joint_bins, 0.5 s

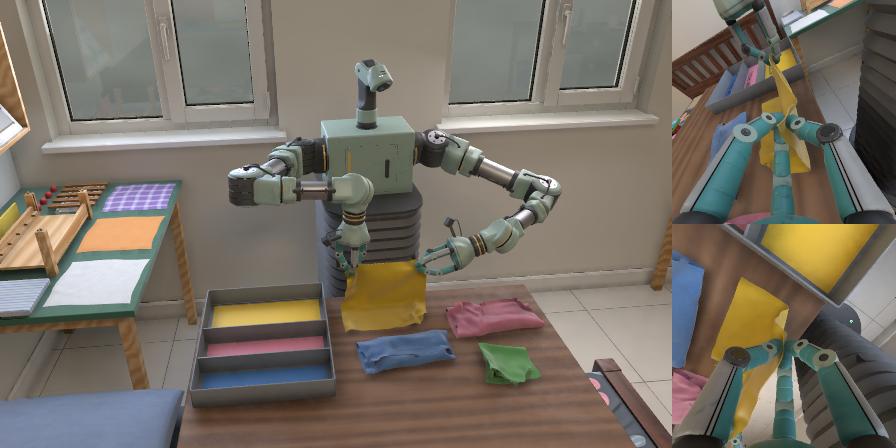R joints 100 31 -93 117 -118 110 51, 419 -116 134, 0 -5 -100, -100 1 0, 0, tips 0 -9 147, 5 4 148, -5 4 148. L joints 61 58 -76 113 -54 45 -169, 424 81 124, -1 -95 -31, -100 -2 9, 0, tips 0 9 148, 8 -2 149, -1 -5 147. Torso joints 241. Base. Camera 1727 -330 973, -88 12 -47, 14 99 -2

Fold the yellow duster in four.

128 128 128 128 128 128 128 63 128 128 128 128 128 128 128 128 128 128 128 128 128 128 128 129 17 128 128 128 128 128 128 128 128 128 128 128 128 128
